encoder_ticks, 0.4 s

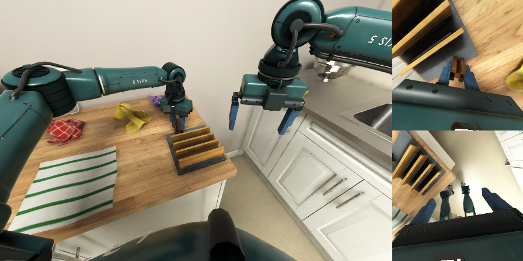R joints 109 33 -89 106 -71 97 -106, 405 -98 349, 0 0 -100, 0 -100 0, 110. L joints 95 27 -101 75 -84 83 31, 551 148 201, 0 0 -100, 28 96 0, 28. Torso joints 409. Base. Head 8 42. Camera 112 12 584, 73 10 -67, 14 -99 0
3293,2419,1039,3249,1241,3149,846,110,3128,2354,899,2901,1097,2991,2400,28,409,0,0,2048,2140,2527

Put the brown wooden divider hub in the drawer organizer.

3293,2419,1039,3250,1241,3148,846,110,3180,2355,904,2901,1133,3032,2395,0,409,0,0,2048,2142,2526
